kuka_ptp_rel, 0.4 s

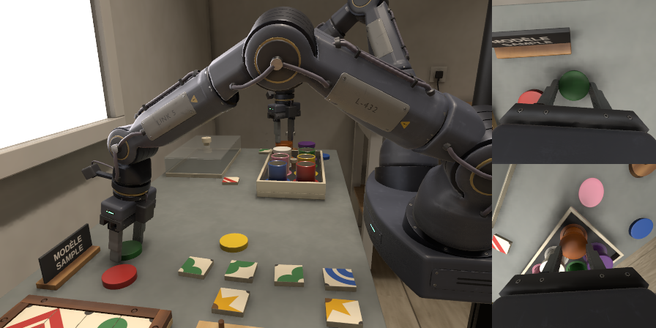R joints 22 18 -6 100 -19 54 29, 400 -420 109, 0 1 -100, -72 -70 0, 46. L joints -1 61 0 59 -24 49 4, 675 187 15, 22 -3 -98, -15 -99 0, 59. Torso joints 458. Base. Camera 320 740 366, 18 -94 -29, -98 -18 -3

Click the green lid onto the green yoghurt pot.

R: PTP_REL {A1 0.56, A2 2.22, A3 -0.38, A4 0.74, A5 -0.21, A6 -3.04, A7 0.18}
L: PTP_REL {A1 -2.64, A2 -5.23, A3 1.23, A4 3.56, A5 -1.10, A6 2.38, A7 3.09}
L: GRIP(54.9)
SET_torso({t1 -1.0})
